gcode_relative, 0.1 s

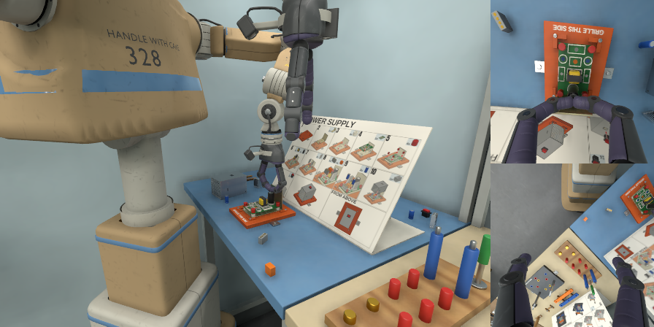R 393 -115 309, 0 0 -100, 0 100 0, 126, tips 0 -74 146, 0 74 147. L 271 214 63, 0 0 -100, -80 60 0, 0, tips 0 8 130, 0 -5 131. Base. Camera 441 -481 350, -33 91 -27, 94 33 -3

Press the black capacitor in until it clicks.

G4 P0
